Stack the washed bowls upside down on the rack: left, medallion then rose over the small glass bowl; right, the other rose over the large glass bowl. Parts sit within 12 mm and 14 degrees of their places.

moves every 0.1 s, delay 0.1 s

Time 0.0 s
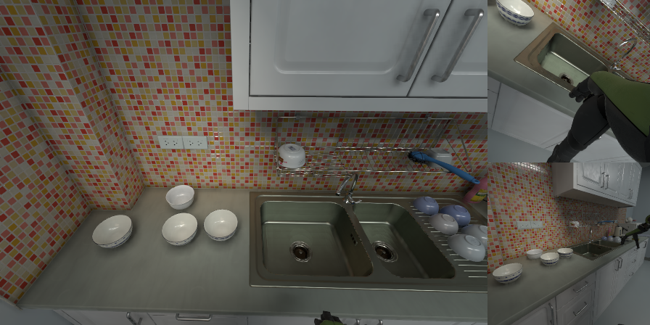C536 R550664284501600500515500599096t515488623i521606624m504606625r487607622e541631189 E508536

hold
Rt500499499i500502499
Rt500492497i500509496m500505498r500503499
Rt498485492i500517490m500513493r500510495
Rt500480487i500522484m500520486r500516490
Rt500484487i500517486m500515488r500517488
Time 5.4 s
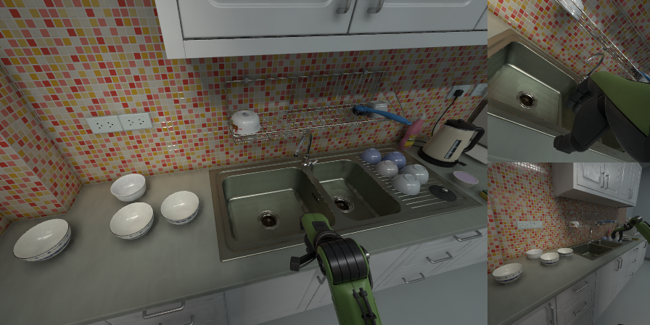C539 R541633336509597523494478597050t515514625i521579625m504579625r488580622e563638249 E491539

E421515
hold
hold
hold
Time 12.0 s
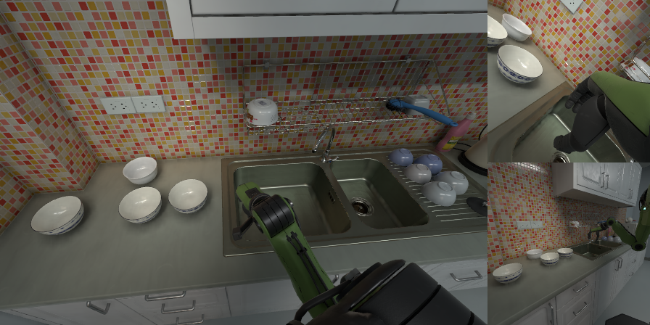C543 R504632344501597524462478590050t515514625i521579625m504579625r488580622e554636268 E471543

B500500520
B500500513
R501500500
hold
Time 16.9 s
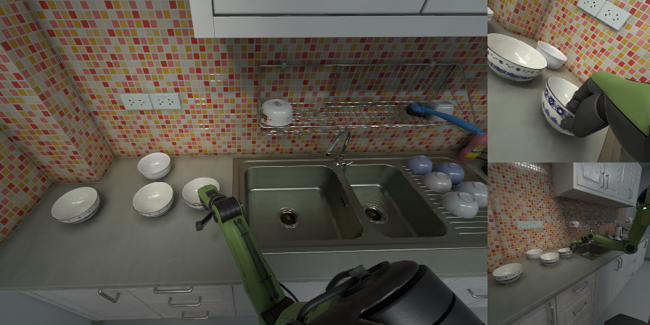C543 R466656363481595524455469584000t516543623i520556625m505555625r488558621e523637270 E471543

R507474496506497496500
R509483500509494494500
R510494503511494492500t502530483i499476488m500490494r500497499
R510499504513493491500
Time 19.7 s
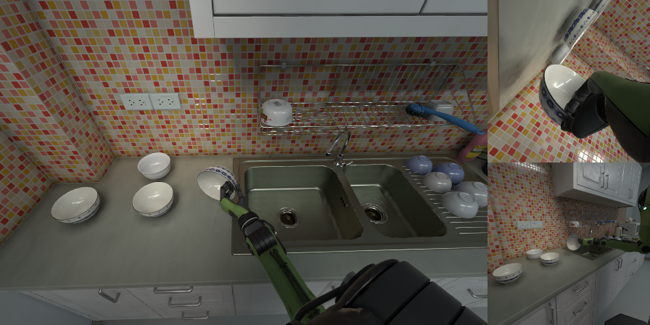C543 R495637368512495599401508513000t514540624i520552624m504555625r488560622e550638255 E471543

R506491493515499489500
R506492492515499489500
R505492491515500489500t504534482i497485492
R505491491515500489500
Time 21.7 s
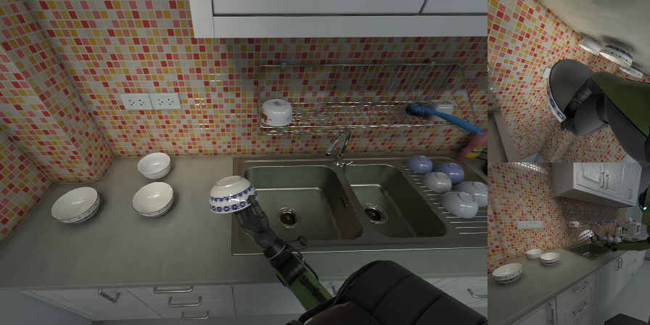C543 R506617339474413541432547557000t515540624i520553625m505554624r488555620e571631243 E471543

R501497496504501499500
hold
Rt507535480i500482491r500499499
hold
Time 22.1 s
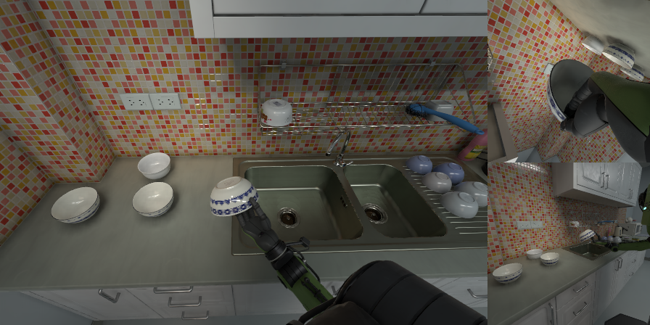C543 R507616337472411537434546559000t515540624i520553625m505554624r488555620e572630242 E471543

hold
B500500492
B500500479
Rt506535481r499500500 B500500462
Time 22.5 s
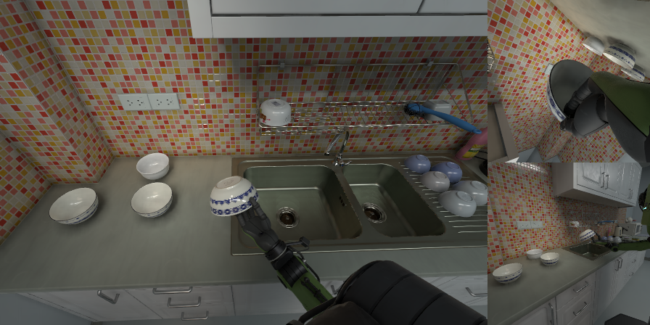C543 R507616337472411537434546559000t515540624i521554625m505554624r488555619e572630243 E471543

R501499499 B500500449
B500500438
B500500432
B500500428
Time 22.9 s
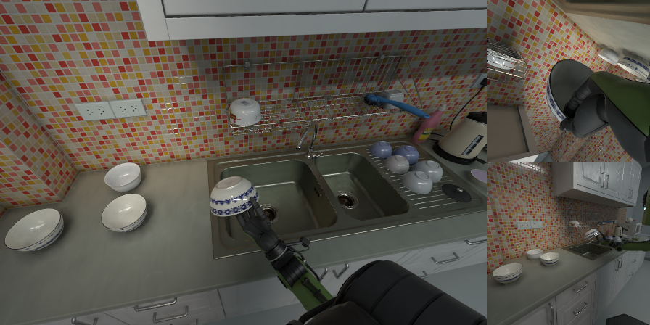C543 R507616337473411537433545559000t515540624i521554625m505554624r487556619e571630244 E471543

B500500429
B500500432
B500500440
B500500452
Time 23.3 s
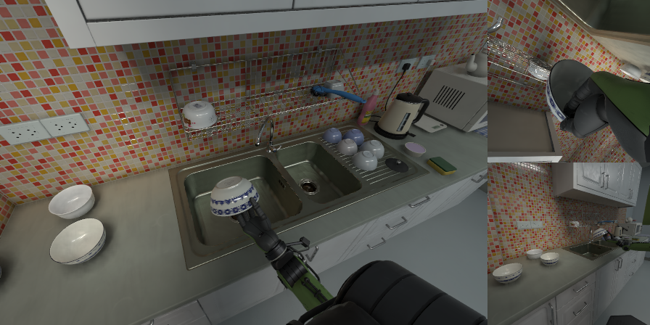C543 R507616337472411537433546559000t515540624i521554625m505554624r487556619e571630244 E471543

R499499500 B500500466
B500500480
hold
hold
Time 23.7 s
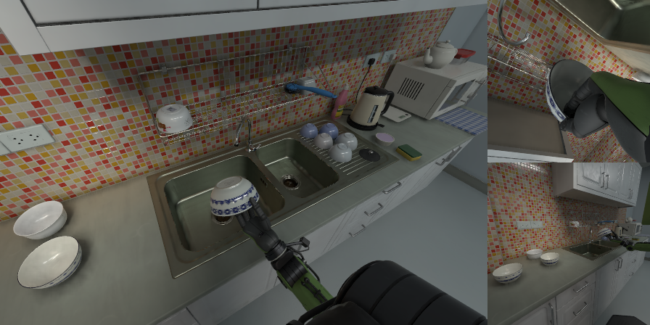C543 R507616337472411537434546559000t515540624i521554625m505554624r487556619e572630243 E471543

hold
R503506498502500501500 B500500500
R508514495503500502500
R514525489505500504500
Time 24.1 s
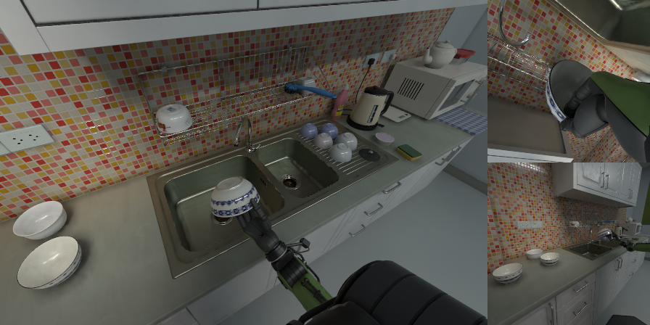C543 R508618337473411536433544560000t515540624i521554625m505554624r487556619e572630242 E471543

R519533483506501505500
R522538477506501504500
R524538472506502504500
R525537469506502504500
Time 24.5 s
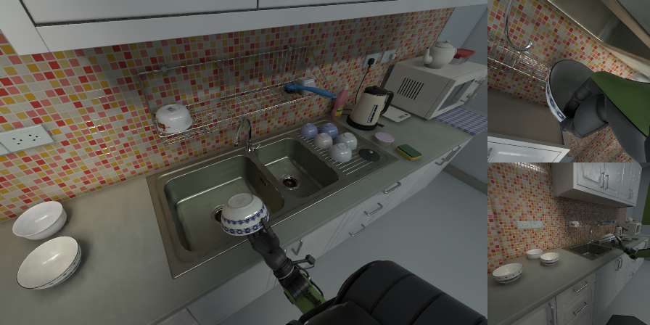C543 R516632329478407530432536563000t515540624i521554625m505554624r487556619e570631241 E471543

R525535469506502505500
R521533472505502505500
R516529479505503505500t507535480r501499500
R508523491505503504500
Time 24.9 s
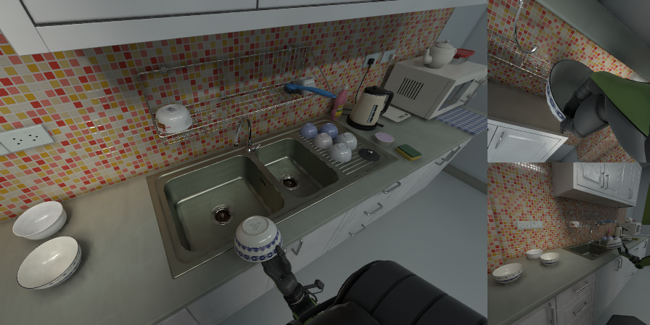C543 R526647316484404523432528568000t515540624i521554625m505554624r487556619e566632240 E471543

R501518502504503504500
R498515504502503503500
R498515502501503501500
R499514500500503500500
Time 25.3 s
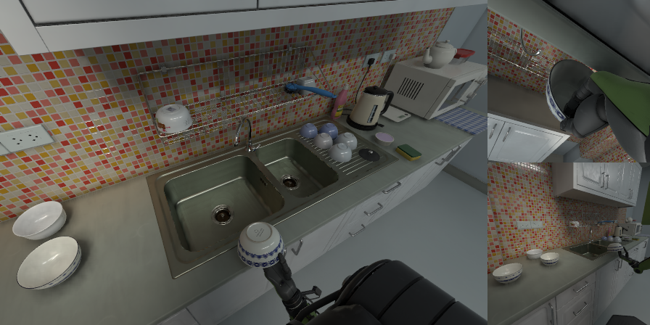C543 R528655315488403520434523571000t516540624i521554625m505554624r488556620e559636248 E471543

R499513499499503499500
R499513500497503498500
R499512500496502497500
R499509500496502497500
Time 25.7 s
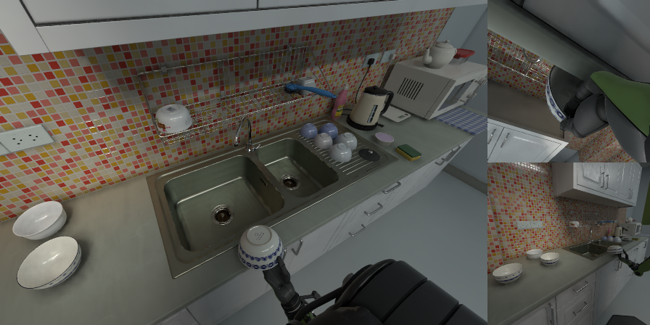C543 R528662316486404524438527573000t516541624i521554625m505553624r488556620e554637252 E471543

R500508499496502496500
R500508500495502496500
R499507500495501496500
R499508500495501496500
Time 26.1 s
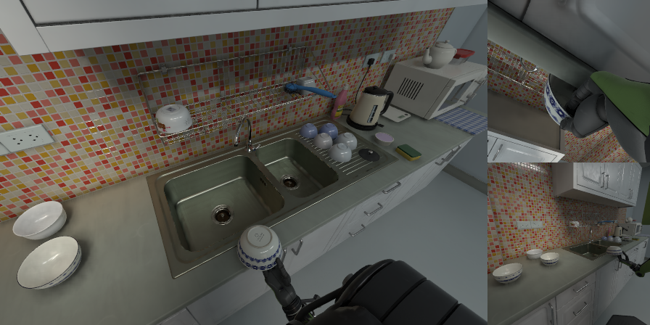C543 R528665316482407530441535573000t516542624i521555625m505553624r488556620e555637251 E471543

R499510500495501496500
R499510501495501497500
R499510501495501497500
R499506501497501498500
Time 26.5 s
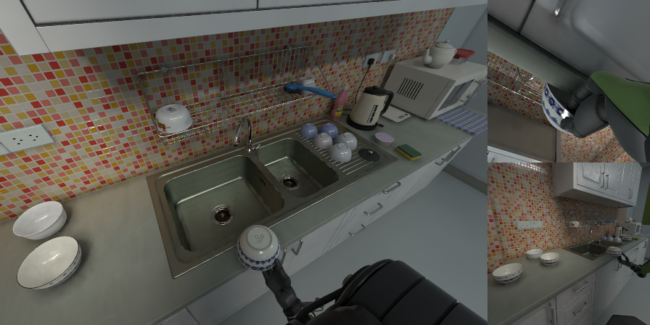C543 R527669317477410537445543571000t516542623i521555625m505554624r488557620e555637249 E471543

Rt506532482i498479490
R499501500499500500500
R499501500
hold
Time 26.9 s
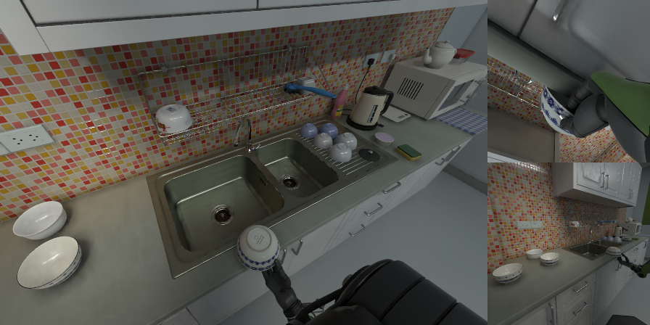C543 R527670317476411539446545571000t517542623i523555626m505554624r488557620e555637249 E471543

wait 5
Rt502517493i498489496m500496498r500499500
R499502500t499500500i500499500m500499500r500499500
R500504498498500499500t500498500i500501500m500501500r500501500
R500505496496500498500t500498500i500502500m500503500r500503500
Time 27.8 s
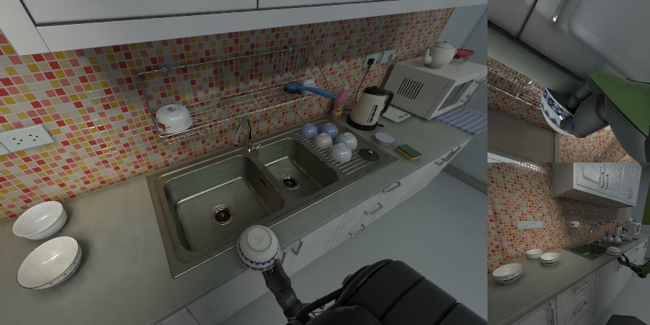C543 R527671317476411539446546570000t517541624i523557626m505555625r488558621e555637249 E471543

R501507495495501496500t500497499i500504499m500504499r500504500
R502509495494501495500t500493500i500507499m500507500r500506500
R502510496493501495500t499492500i499506499m499506500r500508500
R502511496492501495500t499494501i499503500m499504501r500505501
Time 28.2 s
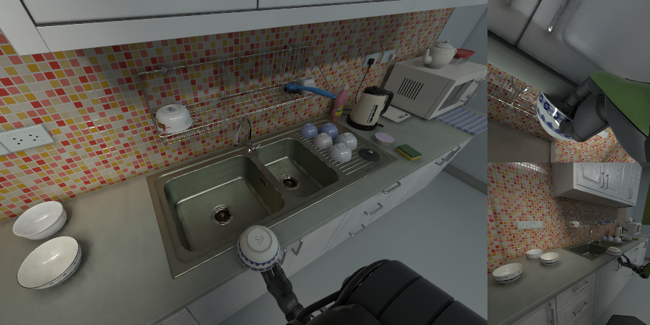C543 R528674315471416546450554567011t517535624i523562625m505560625r488563621e557636246 E471543

R502511496492501494500r500500501
R503510495492501494500i499499500r500496501
R505508491492500494500t499499500
R507506487493500495500
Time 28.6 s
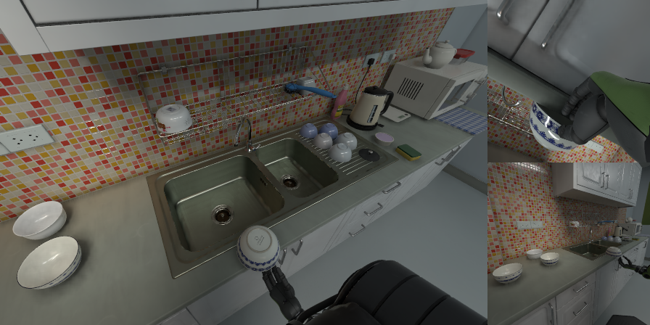C543 R529679314465425556455566561017t516531624i522564625m504563625r488565622e560634240 E471543

R508503485495500496500
R508501486497499497500
R507500489498499498500
R505500493498499499500
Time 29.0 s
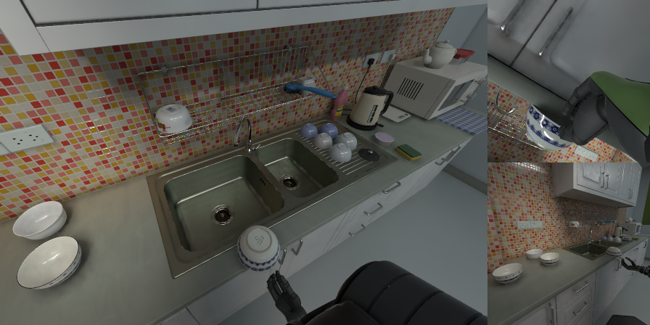C543 R532681308461431561459572556018t515530624i521563625m504563625r488563622e565631233 E471543

R502500496
hold
hold
R500500500
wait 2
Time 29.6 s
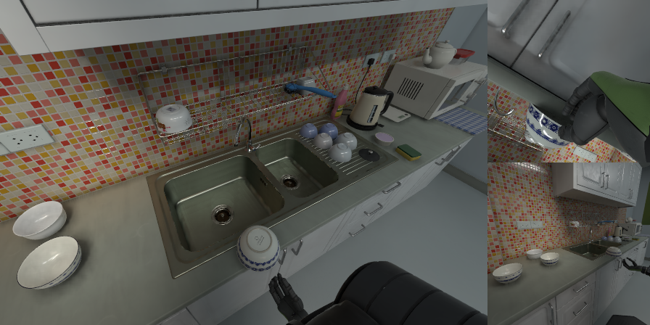C543 R533681306460432562459573554018t515530624i521563625m504563625r488563622e567630231 E471543

hold
R500499500
hold
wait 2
R502493494499499504500t500491500i500509500m500509500r500510500
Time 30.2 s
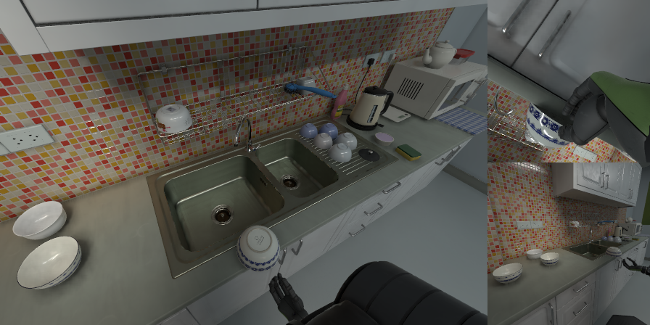C543 R533680306460432562459573554018t515530624i521563625m504563625r488563622e567629231 E471543

R504485488497497509500t500483500i500517500m500515500r500514500
R505479485496496514500t500476500i500524500m500521500r500520500
R504476486495495516500t500473500i500526500m500524500r500524500
R502474489494494517500t500473499i500523500m500525501r500524501
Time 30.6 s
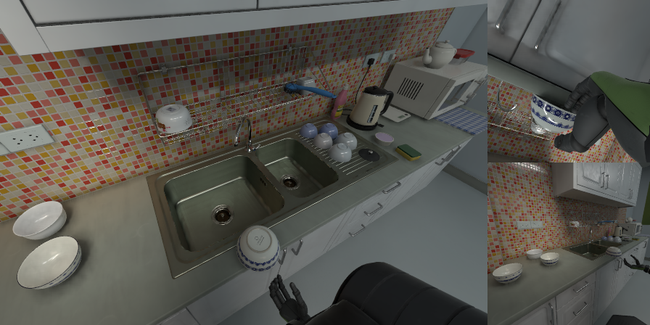C543 R534674302468429563446568549056t515511625i521584625m504581626r488581622e570626227 E471543

R501474491493494517500t500473494i500526494m500529495r500525496
R499475495492494516500t501478492i500523489m500524491r500527490
R496476499491494516500t500477487i500525483m500525485r500530482
R494477502491494516500t499483487i500517487
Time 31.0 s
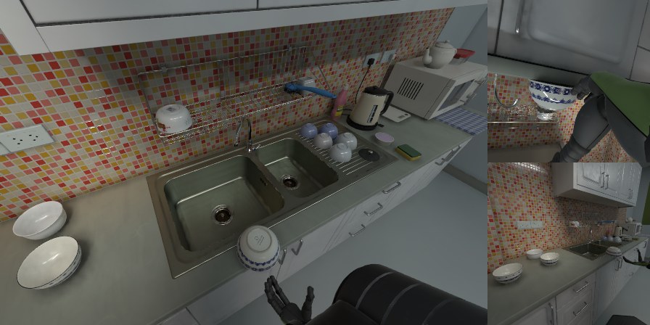C543 R535663299480431569426557536096t515479619i521615618m504614620r488614616e575620219 E471543

R493478504491494515500i500511491m500512491
R491479507490494514500t500496495m500506496
R489480509489494514500t501498498
R488481511488494514500m500501499
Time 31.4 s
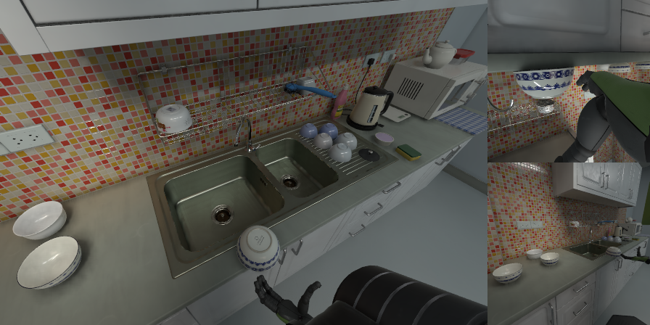C543 R531654301488438578412543521096t515465607i521629607m504630609r488631604e579616216 E471543

R487481512488494513500
R486483513487495513500
R485484514486495513500
R485484515486495512500
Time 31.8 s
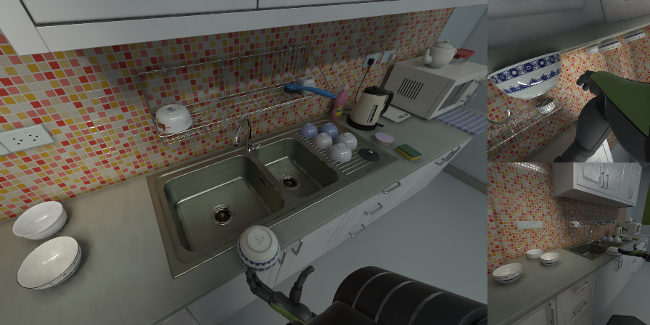C543 R526647307493452587404527507096t515464607i521630607m504630608r488631604e581613215 E471543

R485485515486495511500
R485487515485496511500
R485488515484497511500
R485489515484498510500
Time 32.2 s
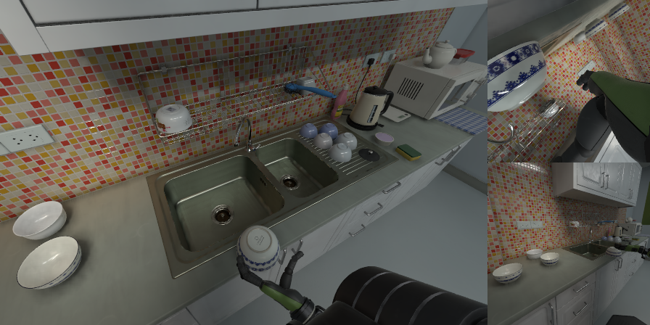C543 R519641314494471595401510497096t515464607i521630607m504630608r488631604e582613216 E471543

R486490514484498510500
R487492514484498509500
R488493513483499509500
R489494512483500509500
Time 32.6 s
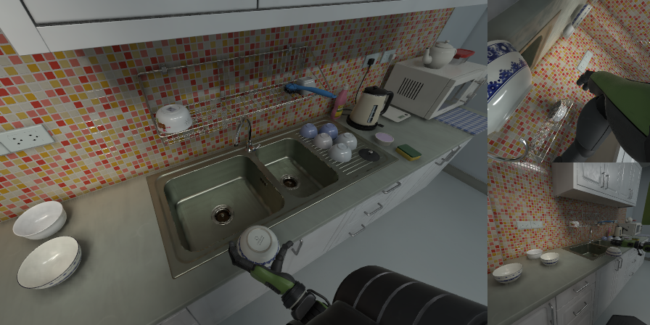C543 R513638320494494600400495494096t515464607i521630607m504630608r488631604e582615218 E471543

R490495511483501508500
R491496511483502508500
R492497510483503508500
R494499509483503508500
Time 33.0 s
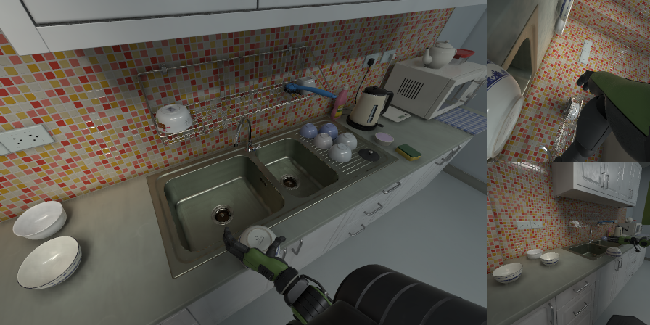C543 R509637325496519598402481499096t515464607i521630607m504630608r488631604e581618222 E471543

R495500508483504507500
R496501508483505506500
R497502507483506507500
R498503506483507507500
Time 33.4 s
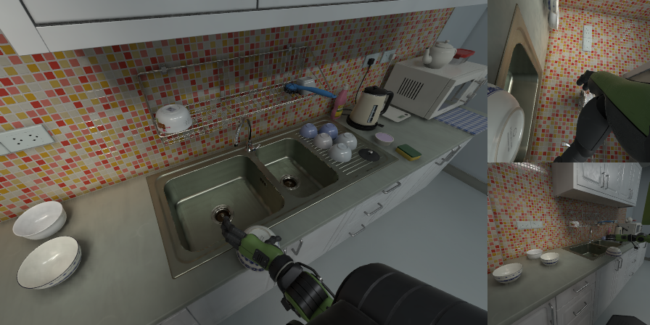C543 R507639328499543590405472512096t515464607i521630607m504630608r488631604e579622226 E471543

R500504505483507506500
R501505504483508505500
R501506504484509505500
R501507504484509505500
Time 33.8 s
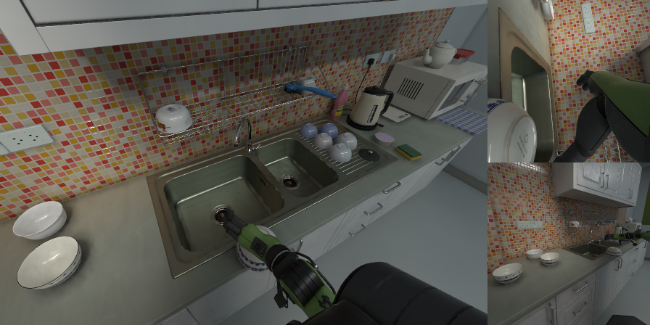C543 R508642330504564577410469530096t515464607i521630607m504630608r488631604e576625232 E471543

R503507503485510505500
R504508502485510505500
R505508502485511504500
R505508501485512504500
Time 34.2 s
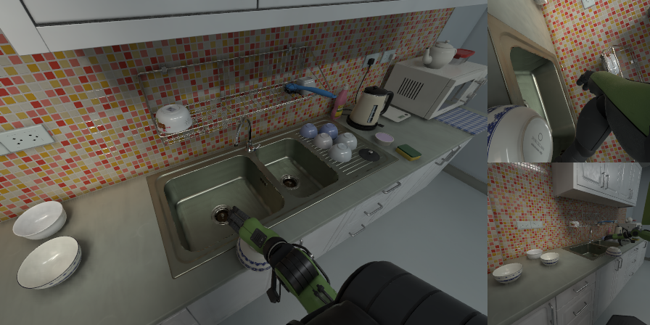C543 R509646330508580559418472550096t515464607i521630607m504630608r488631604e574628237 E471543

R505508501485512503500
R505509501486512503500
R506509500486513503500
R506509499487513503500
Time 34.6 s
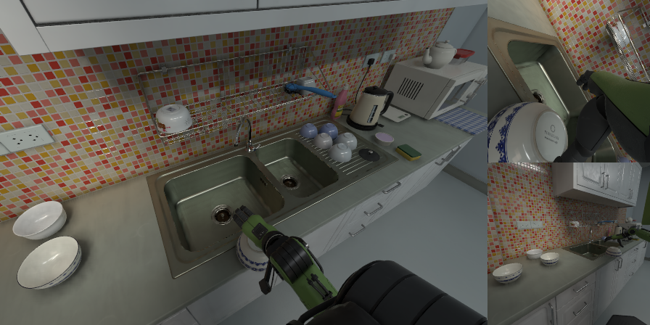C543 R512650330513591538431481569096t515464607i521630607m504630608r488631604e570631243 E471543

R506509499487513502500
R506508499488513502500
R505507499490512501500
R504506499491510501500
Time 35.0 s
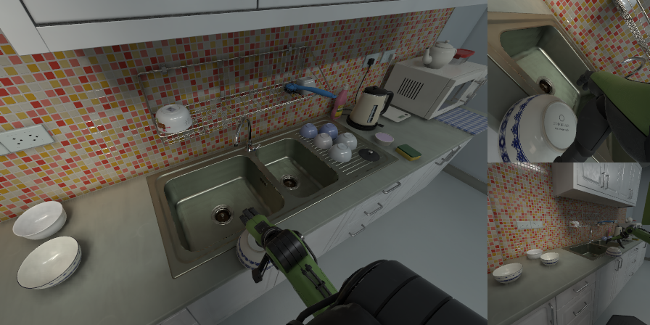C543 R515654329515597518446493584096t515464607i521630607m504630608r488631604e567633248 E471543

R504505499492509501500
R502503499
R501501500499502500500
hold
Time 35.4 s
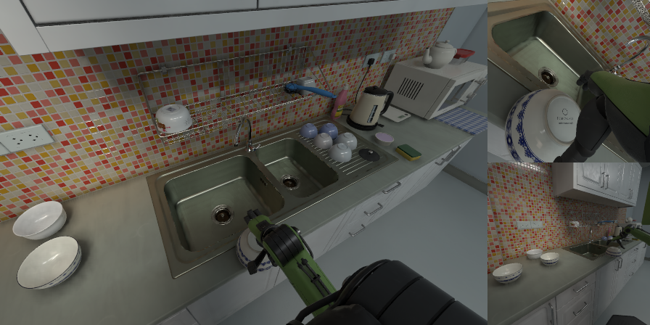C543 R516656328515599508455500589096t515464607i521630607m504630608r488631604e565634251 E471543

hold
R500504500500499500500
R499508501501498500500
R499513500502497500500
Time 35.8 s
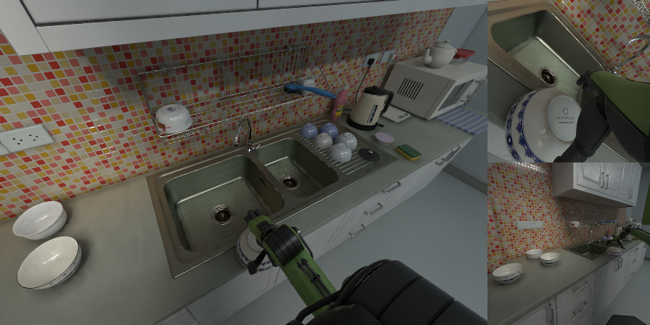C543 R516657328515598508455500589096t515464607i521630607m504630608r488631604e565634251 E471543

R500517500502497501500
R500518500501498501500
R500516500500498500500
R500512500
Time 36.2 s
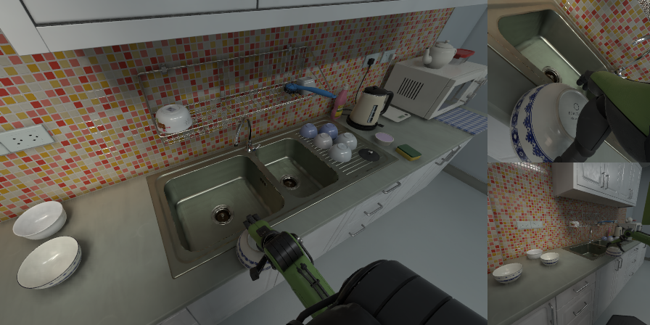C543 R516664328514598510452498588096t515464607i521630607m504630608r488631604e566633247 E471543

R500509500
hold
hold
R500500500
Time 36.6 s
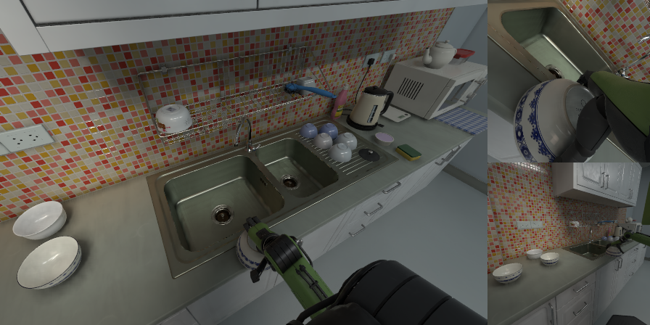C543 R516667328514598511451498587096t515464607i521630607m504630608r488631604e566633246 E471543

hold
Rt500504503i500496504m500496503r500495504
Rt500505505i500495505m500495505r500495505
Rr500495504
Rt500503503i500494504m500496504r500495504
Rt500502502i500499500m500500499r500494504
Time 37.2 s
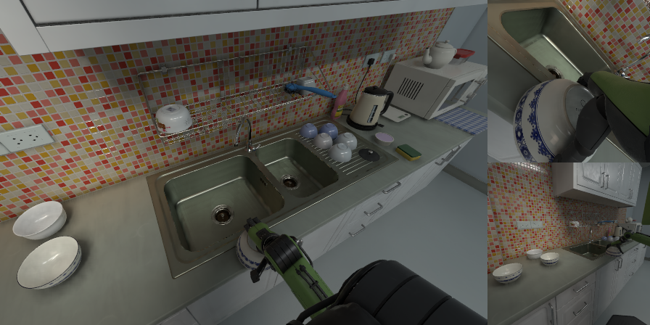C543 R516667328514598511451498587096t515469611i521626611m504626613r488626609e567633246 E471543

Rt500503502r500495504
Rr500495504
Rt500503502m500501500r500496503
Ri500501500m500501500r500495504
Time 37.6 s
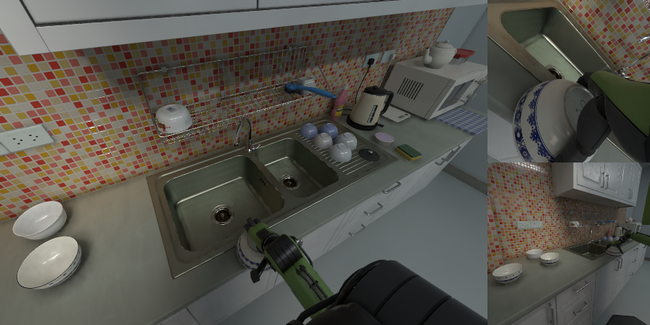C543 R516667328514598511451498587096t515472614i521626610m504626611r488620614e567633246 E471543

Rt500503502r499500500
Rr500500499
Rr500500499
Rt500501501
Rt500502501i500495503m500497501
Rt500515506i499488506m500494503
Rt501528509i499482508m500490504r500497501
Rt501531509i499481508m500490503
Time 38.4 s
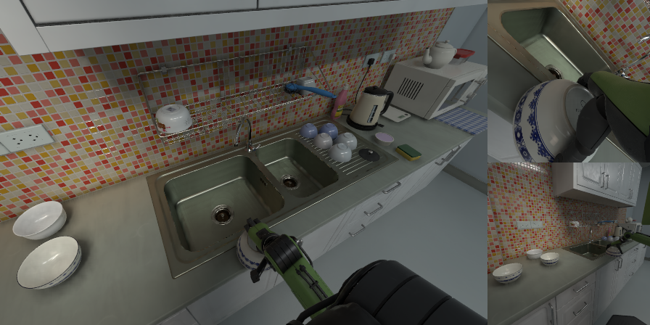C543 R516667328514598511451498587096t515477617i521624612m504625612r487620614e567633246 E471543

Ri499481508r500495502
R500501500i499480508m500490503
hold
Rr501495502
R500500501
R498495504
